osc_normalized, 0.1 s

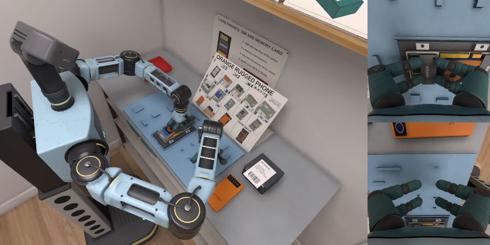R 466 -224 74, 0 0 -100, -98 -20 0, 22, tips 19 -19 109, 19 19 109, -19 19 109, -19 -20 109. L 465 18 30, 0 1 -100, -98 -21 0, 18, tips 19 17 109, 19 -17 109, -19 -17 108, -19 16 109. Base. Camera 175 -588 900, 28 56 -78, 90 -44 1

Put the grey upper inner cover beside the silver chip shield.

[0.000, 0.000, 0.000, 0.000, 0.000, 0.000, 0.60, 0.000, 0.000, 0.000, 0.000, 0.000, 0.000, 0.000, 0.000, 0.000, 0.000, 0.000, 0.000, -0.001, -0.003, 0.000, 0.000, 0.000, 0.000, 0.62, 0.000, 0.000, 0.000, 0.000, 0.000, 0.000, 0.000, 0.000, 0.000, 0.000, 0.000, 0.000, 0.000, 0.000, 0.000]
